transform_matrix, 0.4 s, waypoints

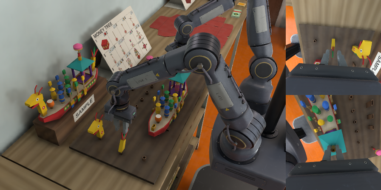R 406 -109 979, 0 -1 -100, 97 -26 0, 15. L 487 301 929, 1 0 -100, 100 -1 1, 25. Base. Camera 81 943 1746, 33 -68 -65, -90 -44 0
right matrix: 0.259 0.966 0.000 0.406 0.966 -0.259 -0.008 -0.109 -0.008 0.002 -1.000 0.979; gripper: 0.015
left matrix: 0.005 1.000 0.005 0.487 1.000 -0.005 -0.002 0.301 -0.002 0.005 -1.000 0.929; gripper: 0.025
base: 0.000 0.000 0.000

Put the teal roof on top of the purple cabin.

right matrix: 0.208 0.978 0.002 0.406 0.978 -0.208 0.001 -0.101 0.002 0.001 -1.000 0.977; gripper: 0.012
left matrix: 0.005 1.000 0.005 0.487 1.000 -0.005 -0.002 0.302 -0.002 0.005 -1.000 0.929
